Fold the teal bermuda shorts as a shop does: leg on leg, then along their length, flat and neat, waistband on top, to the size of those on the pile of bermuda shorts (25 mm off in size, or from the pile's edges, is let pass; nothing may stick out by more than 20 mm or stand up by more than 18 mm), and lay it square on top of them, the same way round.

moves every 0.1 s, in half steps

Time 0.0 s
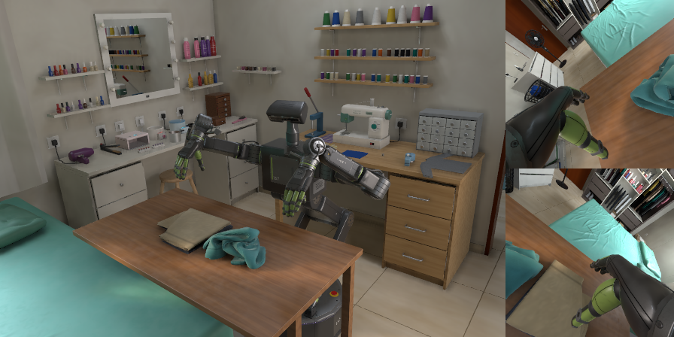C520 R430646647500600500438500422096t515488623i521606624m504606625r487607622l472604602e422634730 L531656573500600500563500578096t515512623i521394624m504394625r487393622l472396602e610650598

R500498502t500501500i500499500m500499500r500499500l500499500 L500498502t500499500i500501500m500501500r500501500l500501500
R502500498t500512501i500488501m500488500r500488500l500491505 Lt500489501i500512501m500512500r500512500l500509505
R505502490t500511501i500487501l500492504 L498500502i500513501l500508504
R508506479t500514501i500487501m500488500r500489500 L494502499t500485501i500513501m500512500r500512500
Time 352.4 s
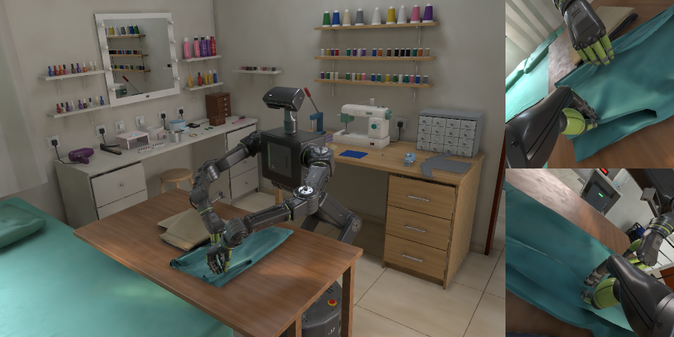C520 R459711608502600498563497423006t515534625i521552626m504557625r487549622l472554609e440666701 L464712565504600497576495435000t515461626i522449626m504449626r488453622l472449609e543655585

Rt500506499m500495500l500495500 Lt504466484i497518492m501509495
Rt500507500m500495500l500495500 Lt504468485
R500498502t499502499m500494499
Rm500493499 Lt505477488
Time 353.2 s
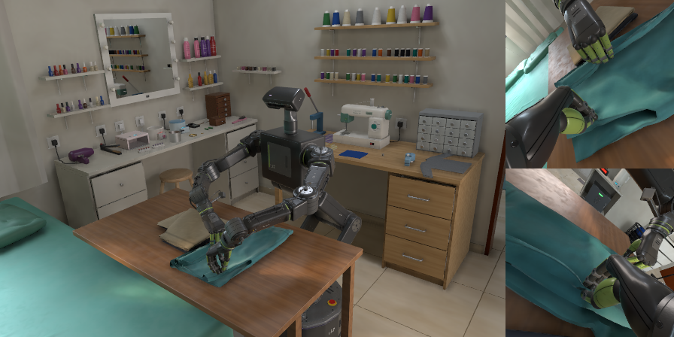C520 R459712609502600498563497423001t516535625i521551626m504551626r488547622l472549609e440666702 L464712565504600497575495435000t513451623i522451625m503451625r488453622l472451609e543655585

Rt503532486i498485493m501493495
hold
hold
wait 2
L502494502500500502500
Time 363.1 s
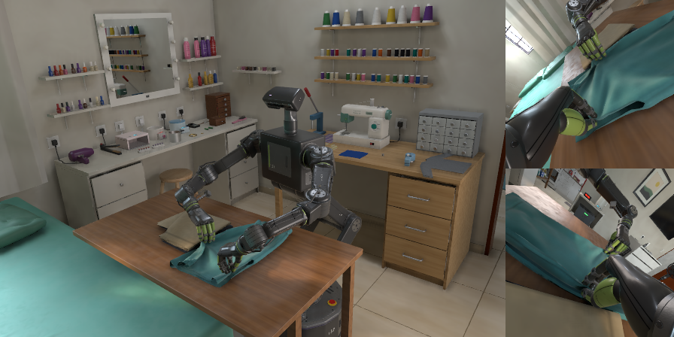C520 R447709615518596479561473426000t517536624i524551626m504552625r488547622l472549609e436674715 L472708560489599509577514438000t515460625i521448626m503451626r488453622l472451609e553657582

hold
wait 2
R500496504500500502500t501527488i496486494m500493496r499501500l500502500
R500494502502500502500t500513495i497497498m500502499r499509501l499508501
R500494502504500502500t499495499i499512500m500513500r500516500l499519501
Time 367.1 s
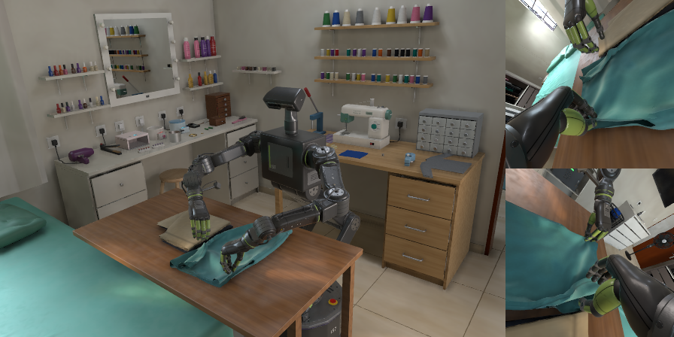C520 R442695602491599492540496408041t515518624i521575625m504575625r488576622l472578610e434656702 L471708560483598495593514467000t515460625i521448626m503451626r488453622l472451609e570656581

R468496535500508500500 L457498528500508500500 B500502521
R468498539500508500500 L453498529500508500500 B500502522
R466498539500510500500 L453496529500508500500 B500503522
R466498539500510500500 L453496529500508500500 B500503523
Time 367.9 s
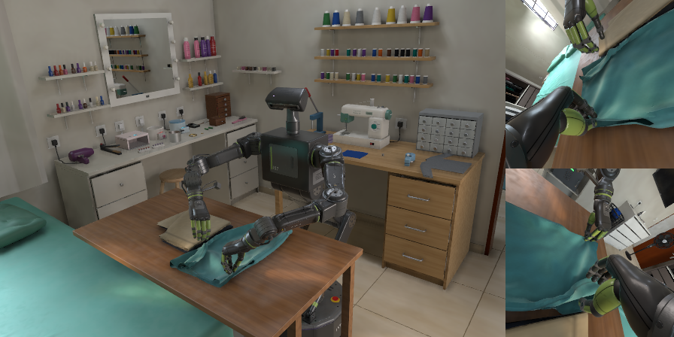C520 R443695602492599492540496408041t515518624i521575625m504575625r488576622l472578610e428657701 L472708560483598495593514467000t515460625i521448626m503451626r488453622l472451609e569658585

R477498526500506500500 L468496521500506500500e463494506 B500501515
R482498522500504500500 L474498518500504500500 B500501513
R486498519500504500500 L480496514500504500500 B500501511
R491498513 L487498511 B500501507
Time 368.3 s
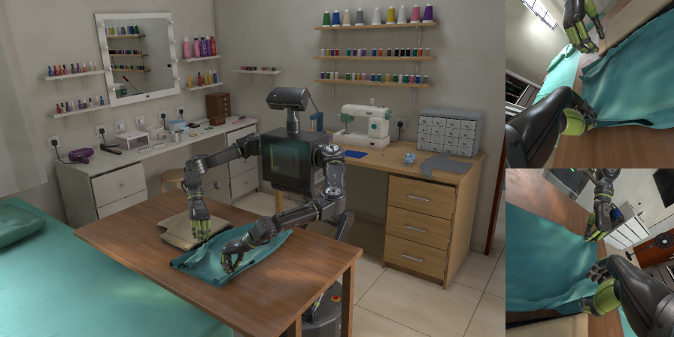C520 R443695602492599493540496408041t515518624i521575625m504575625r488576622l472578610e426657701 L472708560483598495593514467000t515460625i521448626m503451626r488453622l472451609e568657586

B500501504
R500498504
hold
hold
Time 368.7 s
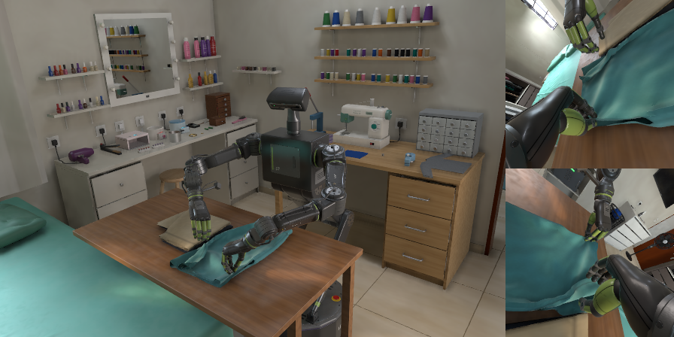C520 R443695601492599493540497409041t515518624i521575625m504575625r488576622l472578610e426657700 L472708559483598495594514467000t515460625i521448626m503451626r488453622l472451609e568657586

L500498502
hold
hold
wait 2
R498498496
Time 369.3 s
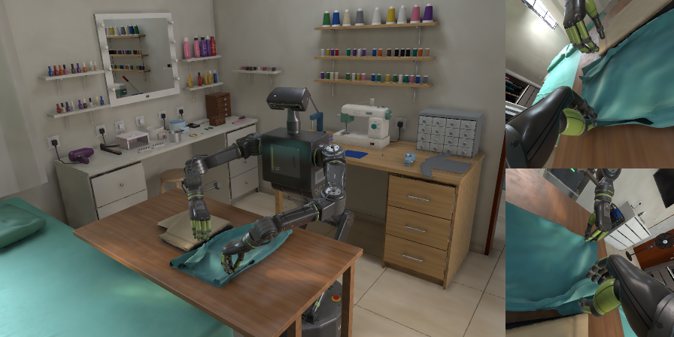C520 R443696601492599493540497409041t515518624i521575625m504575625r488576622l472578610e426657700 L472708559483598495593514467000t515460625i521448626m503451626r488453622l472451609e568657587

R495500487
R492502477502502500500
R489504467
R488504461502502502500
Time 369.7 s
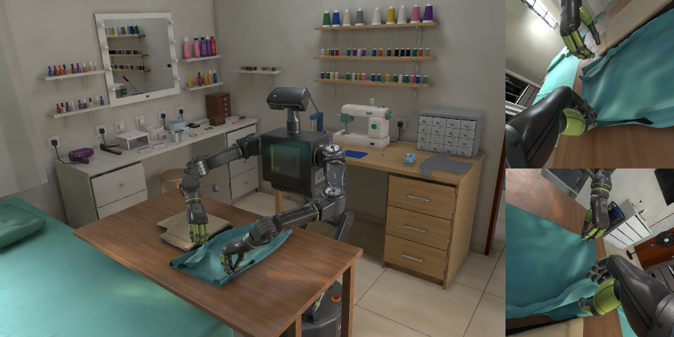C520 R441697595492599494539498408041t515518624i521575625m504575625r488576622l472578610e429657695 L472708559483598495594514467000t515460625i521448626m503451626r488453622l472451609e568657587

R484504458
R484504458502502502500
R484506458502504500500
R486506460
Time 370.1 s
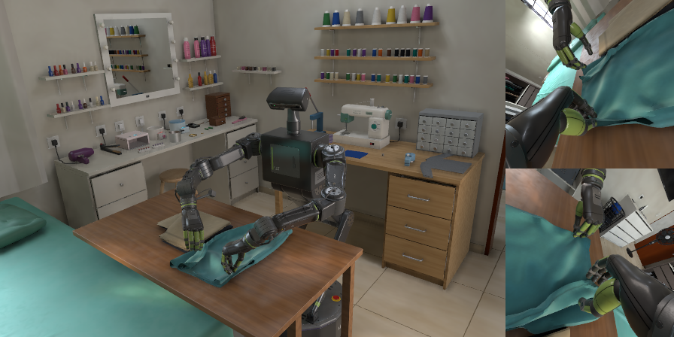C520 R438698587491600496538499407041t515518624i521575625m504575625r488576622l472578610e435656685 L472708559483598495594514467000t515460625i521448626m503451626r488453622l472451609e568657586

R487504465500502502500
R490502475
R493500485500502502500
hold
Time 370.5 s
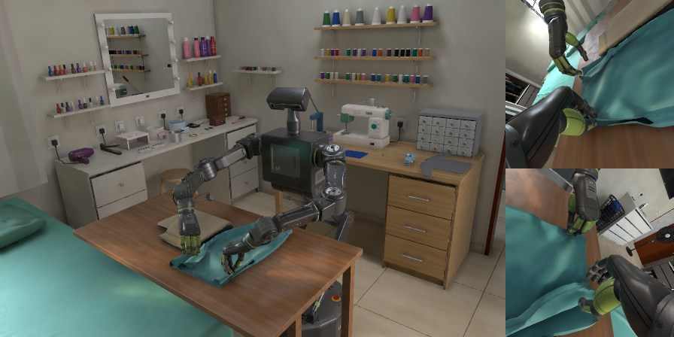C520 R436699580490599496537500407041t515518624i521575625m504575625r488576622l472578610e440655678 L472708559483598495594514467000t515460625i521448626m503451626r488453622l472451609e568657586

R500498500
hold
hold
R500500500
R498504496498500500500
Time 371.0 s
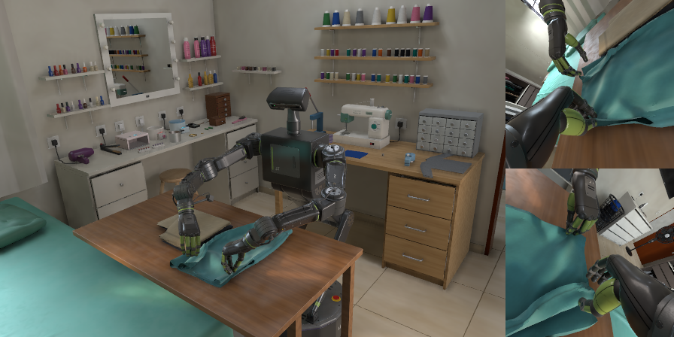C520 R435700580490599496536500407041t515518624i521575625m504575625r488576622l472578610e441655678 L472708559483598495594514467000t515460625i521448626m503451626r488453622l472451609e568657586

R499510492496500498500
R499516490494498497500
R499520492494498497500
R498522496494500499500
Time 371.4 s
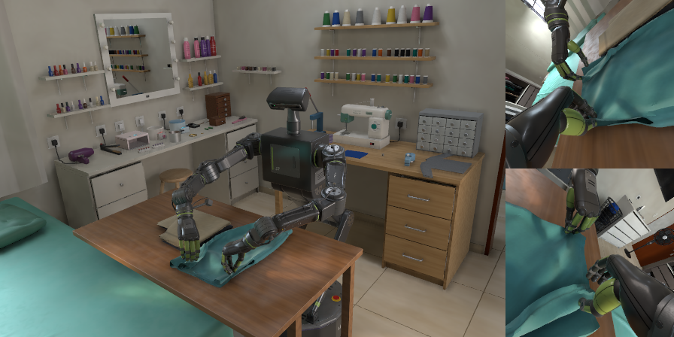C520 R435703578492599493537497407041t515518624i521575625m504575625r488576622l472578610e443657676 L472708559483598495594514467000t515460625i521448626m503451626r488453622l472451609e568657586

R500524500
R502526502
R502524502
R502522504
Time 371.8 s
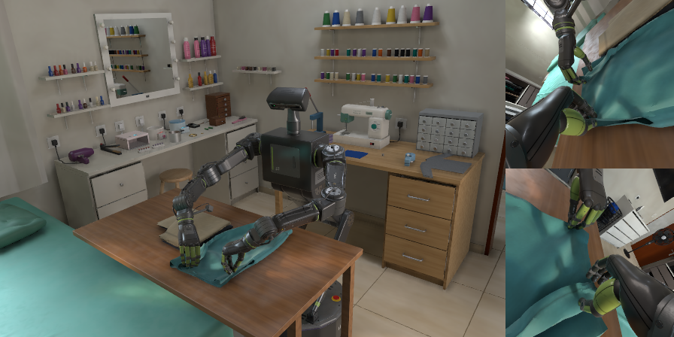C520 R435710577492599492537495407041t515518624i521575625m504575625r488576622l472578610e444660676 L472708559483598495593514467000t515460625i521448626m503451626r488453622l472451609e568657586

R502516504
R502510502
hold
hold
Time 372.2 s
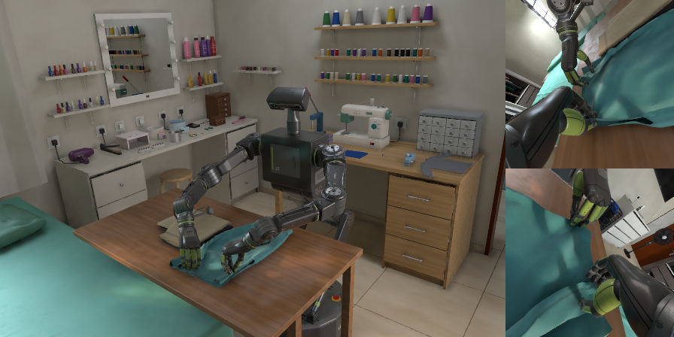C520 R435712577492599491537495407042t515518624i521575625m504575625r488576622l472578610e444662676 L472708559483598495594514467000t515460625i521448626m503451626r488453622l472451609e568657586

hold
Rt500502500m500499500r500499500
Rt500505500i500496500m500495500r500495500l500497500
R499498506
Rt500505500i500496500m500495500r500495500l500497500
R499498506t500504500i500496500m500495500r500495500l500497500
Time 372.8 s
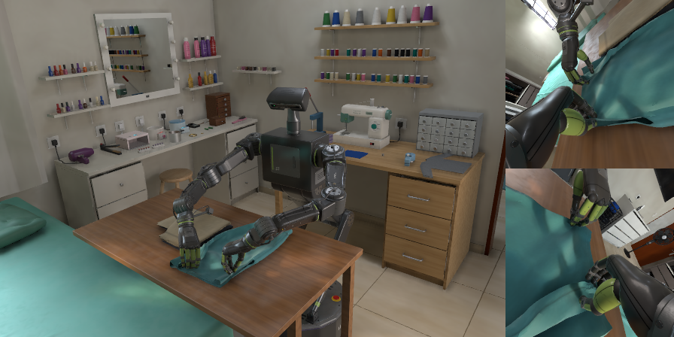C520 R435712577492599491537495407032t515523624i521571625m504569625r488570622l472575610e444662676 L472708559483598495594514467000t515460625i521448626m503451626r488453622l472451609e568657586

R501498506t500504500i500496500m500495500r500495500l500496500
R501498506t500504500i500496500m500495500r500495500
R501498506t500504500i500496500m500495500r500495500l500496500
R499498506t500504500i500496500m500495500r500495500l500495500
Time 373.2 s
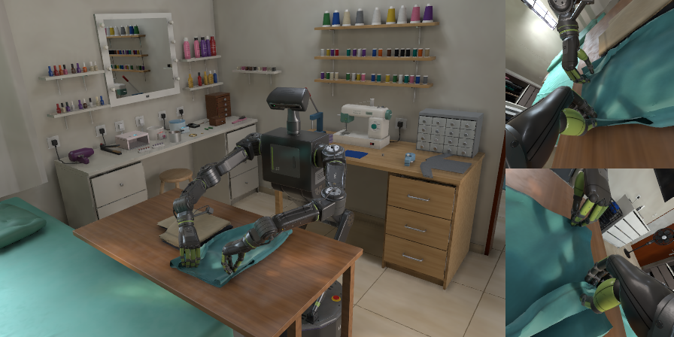C520 R435712578492599491537495407022t515527624i521566625m504563625r488564622l472570610e443662677 L472708559483598495594514467000t515460625i521448626m503451626r488453622l472451609e568657586

R499498506t500505500i500496500m500495500r500495500l500495500
R499498506t500505500i500496500m500495500r500495500l500494500
R499498506t500505500i500496500m500495500r500495500l500494500
R499496506t500505500i500496500m500495500r500495500l500494500
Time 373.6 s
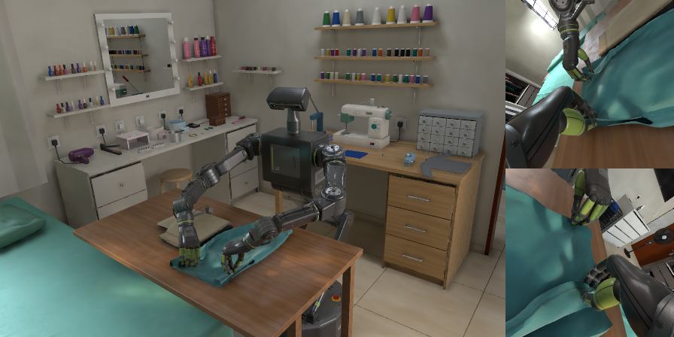C520 R434712579492599491537495407012t515532625i521561625m504557625r488558622l472563610e443662678 L472708559483598495593514467000t515460625i521448626m503451626r488453622l472451609e568657586

Rt500505500i500496500m500495500r500495500l500494500
R499498506t500506500i500496500m500494500r500495500l500494500
Rt500506499i500495500m500494499r500495500l500494500
Rt500507499i500495500m500494499r500494500l501493499
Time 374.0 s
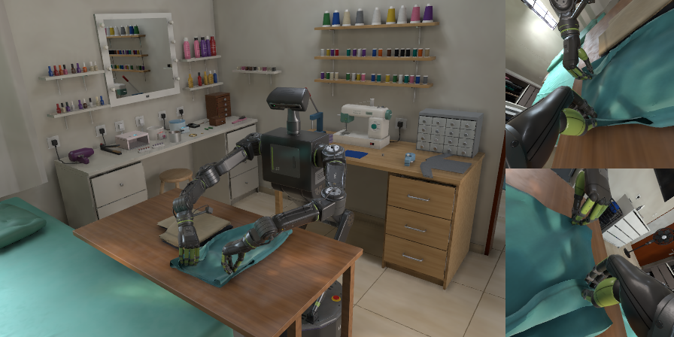C520 R434712579492599491537495407003t515536625i521556626m504552626r487552622l472555610e442662678 L472708559483598495594514467000t515460625i521448626m503451626r488453622l472451609e568657586

Rt500507499i500495500m500494499r500495500l501493499
Ri500494500
Rt500502499i500494499l500497500
Ri500493498
